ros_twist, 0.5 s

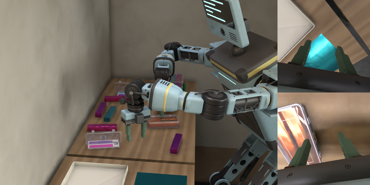R 392 -276 50, 0 1 -100, -21 -98 -1, 61. L 655 166 159, -1 1 -100, -99 -17 1, 55. Base. Camera 1060 1621 950, -26 -89 -37, -96 28 0

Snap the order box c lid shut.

right_twist: {linear: {x: 0.014, y: 0.033, z: 0.062}, angular: {x: 0.01, y: 0.00, z: 0.00}}
right_gripper: {position: 0.102}
left_twist: {linear: {x: 0.001, y: -0.001, z: 0.000}, angular: {x: 0.00, y: 0.00, z: 0.00}}
left_gripper: {position: 0.055}
cmd_vel: {linear: {x: 0.000, y: 0.000}, angular: {z: 0.000}}
